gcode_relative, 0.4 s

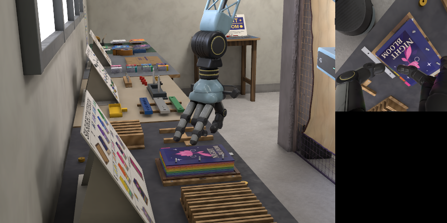R 578 271 103, 0 1 -100, 54 84 1, 28, tips 0 -27 159, 30 124 157, 0 24 160, -30 124 157. Camera 561 1594 526, 11 -96 -26, -99 -10 -2

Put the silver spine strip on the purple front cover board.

G91 G1 X-22.6 Y-28.6 Z-5.4 A-0.5 B0.0 C-37.5 S30.0
M100 (thumb) 0.0 0.4 -1.1
